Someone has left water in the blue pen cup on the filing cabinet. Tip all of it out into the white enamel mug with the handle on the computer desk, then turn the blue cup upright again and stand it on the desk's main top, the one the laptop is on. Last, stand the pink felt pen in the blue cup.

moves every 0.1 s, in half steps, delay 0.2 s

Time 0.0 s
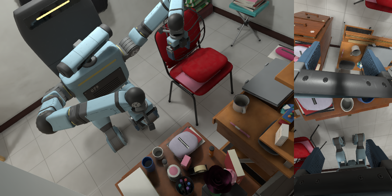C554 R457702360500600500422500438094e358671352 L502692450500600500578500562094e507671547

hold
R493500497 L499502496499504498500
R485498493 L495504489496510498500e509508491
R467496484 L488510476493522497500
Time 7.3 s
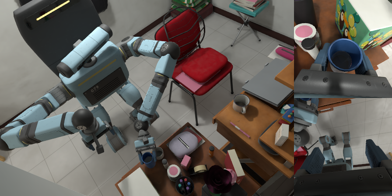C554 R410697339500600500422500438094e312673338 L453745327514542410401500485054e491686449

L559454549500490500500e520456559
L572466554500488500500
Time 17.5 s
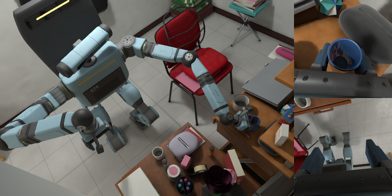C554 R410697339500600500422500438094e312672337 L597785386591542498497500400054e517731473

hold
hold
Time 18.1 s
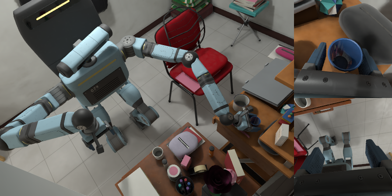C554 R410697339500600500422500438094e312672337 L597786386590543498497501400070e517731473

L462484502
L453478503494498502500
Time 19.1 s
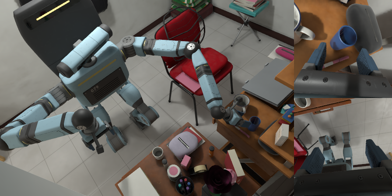C554 R410697339500600500422500438094e312673337 L581775387580560497524463411070e522724484

L490500507447446540487
L487508506452442539500
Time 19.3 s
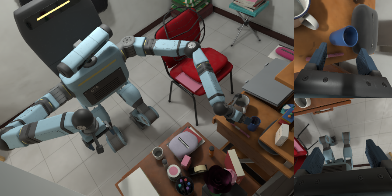C554 R410697339500600500422500438094e312673338 L580773388571570495545449427067e522725486

L485512506455440541493e501518504
L482520505460436540500e500518503
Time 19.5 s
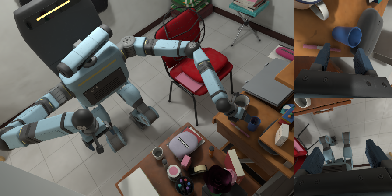C554 R410697339500600500422500438094e313673338 L579773389561579493566444450054e523727488

L480526507464434540492e500522503
L479532508470432541500e498528501
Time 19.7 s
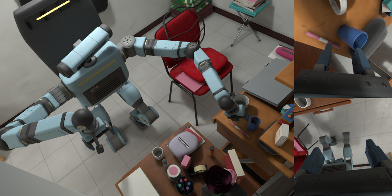C554 R410697339500600500422500438094e312672337 L577774389550586492583450477047e523730488

L479532508475432542495e497524502
L479536508480438538500
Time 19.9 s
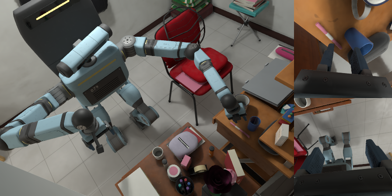C554 R410697339500600500422500438094e312673337 L575777390538592490592462506039e523732488

L482532505484448533500
L488524504490462524500
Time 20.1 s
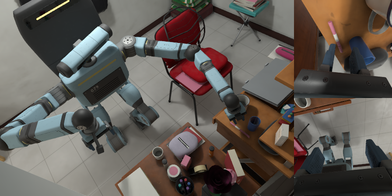C554 R410697339500600500422500438094e312672337 L573781391526596489592479534034e523735488

L492516503496476515500
L496506501497488507500
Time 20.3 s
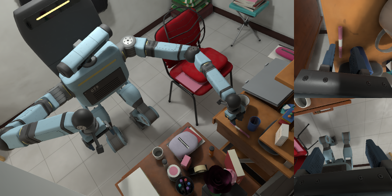C554 R410697339500600500422500438094e312673337 L571785392516598488584493553034e522738489

L498502501498498501497
hold
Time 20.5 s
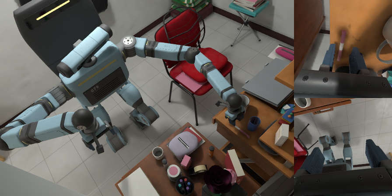C554 R410697339500600500422500438094e312673337 L570786392511599487579499561034e522739488

L500500500
hold
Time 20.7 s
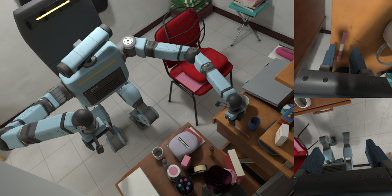C554 R410697339500600500422500438094e312673337 L570787392510599486578500563032e522740489

hold
hold
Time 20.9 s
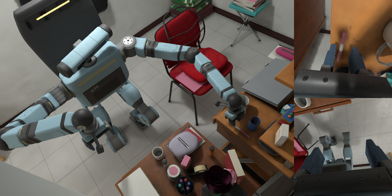C554 R410697339500600500422500438094e312673337 L570787392510599486578500562031e522740489

L502508499
L502518496
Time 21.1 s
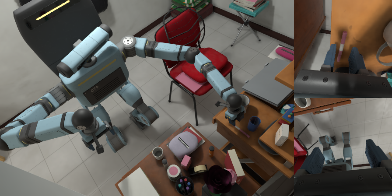C554 R410697339500600500422500438094e312673337 L570787392510599486578500562031e522740489

L503530493
L503538493
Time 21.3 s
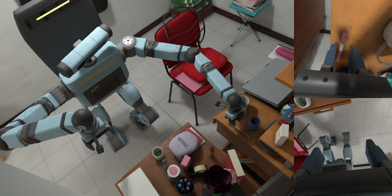C554 R410697339500600500422500438094e312673337 L570787392510599486578500562031e522740489

L502536496
L502530499
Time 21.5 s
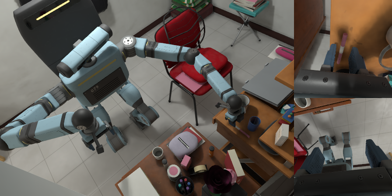C554 R410697339500600500422500438094e312673337 L570790391510599487578500562031e522741487

L502522499
L500512500
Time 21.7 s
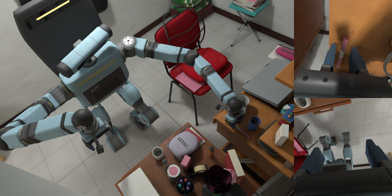C554 R410697339500600500422500438094e312673337 L570795391510599487578500562031e521743487

L500504500
hold
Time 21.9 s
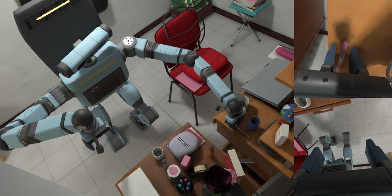C554 R410697339500600500422500438094e312673337 L570797391510599486578500562031e521745486

L500502500
L500502500500500500469
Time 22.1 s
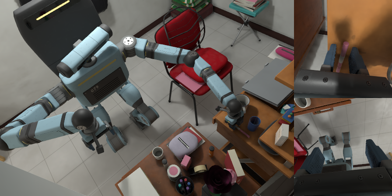C554 R410697339500600500422500438094e312673337 L570798391510599486578500562031e521745486

hold
hold
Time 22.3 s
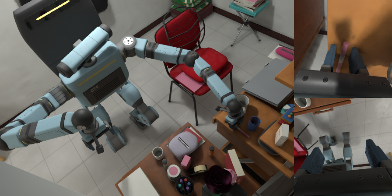C554 R410697339500600500422500438094e312673337 L570798391510599486578500562031e521745486

hold
hold
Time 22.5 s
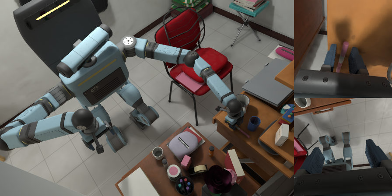C554 R410697339500600500422500438094e312673337 L570798391511599487578500562021e521745486

hold
hold
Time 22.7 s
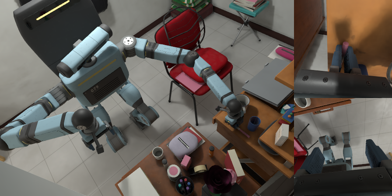C554 R410697339500600500422500438094e312673337 L570798391511599487578500562010e521745486

hold
L500494500
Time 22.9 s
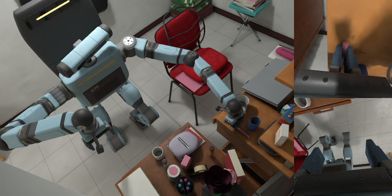C554 R410697339500600500422500438094e312673337 L570798391511599487578500562010e521745486

L500484500e504486502
L502468499
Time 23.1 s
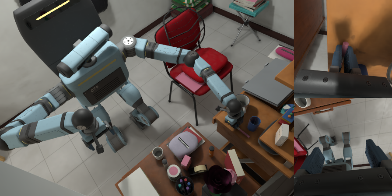C554 R410697339500600500422500438094e312673337 L570798391511599487578500562010e521745486

L502452499500504497500
L509436499503514490500
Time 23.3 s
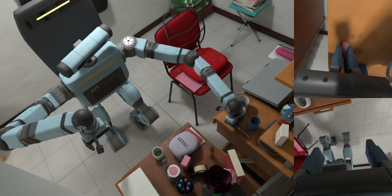C554 R410697339500600500422500438094e312673337 L570796391510599486578500562010e521744486

L518424497505526482500
L528418495508542473500
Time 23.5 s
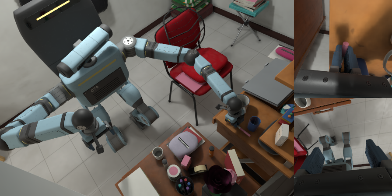C554 R410697339500600500422500438094e312673337 L571791391511598486579499561010e521741487

L537414494509556464500e505452504
L540414491515564458500e506446501
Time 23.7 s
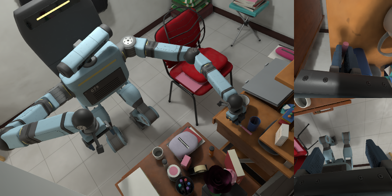C554 R410697339500600500422500438094e312673337 L572783390516598487584493553010e522737487

L540416491521566456500
L540420491527566454500
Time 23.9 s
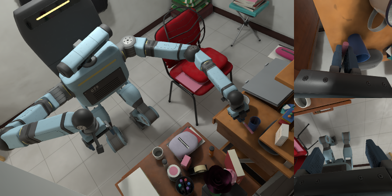C554 R410697339500600500422500438094e312672337 L576773390526595486592480534010e522732487

L540424491530564452500
L539434492534562451500
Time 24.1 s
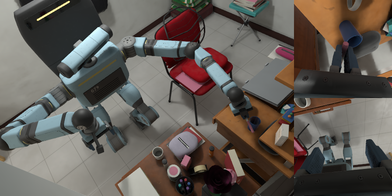C554 R410697339500600500422500438094e313673338 L581764389538591485592462508010e523727487

L537440494537560452500
L533448494542556451500e501466504
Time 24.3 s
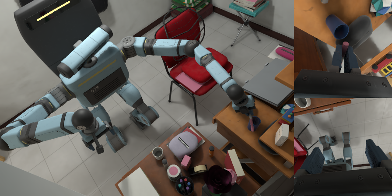C554 R410697339500600500422500438094e313673338 L585755388550585484583447480010e523723487

L531458495547552452500
L527466496552548452500
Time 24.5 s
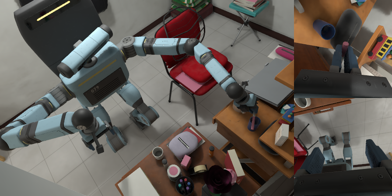C554 R410697339500600500422500438094e313673338 L590749387561577482564438454010e522720487

L524480496553544450500
L521494495556540451500
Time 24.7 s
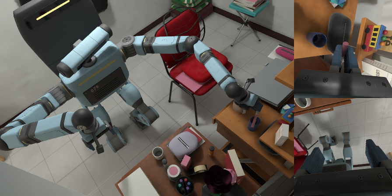C554 R410697339500600500422500438094e312672337 L593744386571568482541439432010e522716487

L518508497557536453500e499490496
L513520498555528457500e497492495
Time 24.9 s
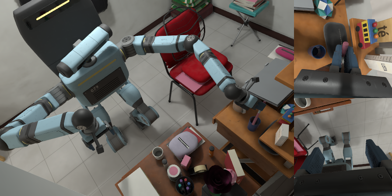C554 R410697339500600500422500438094e312672337 L596741386580557482517449416010e522714487

L509528499550522463500e497498492
L503530498535514473500
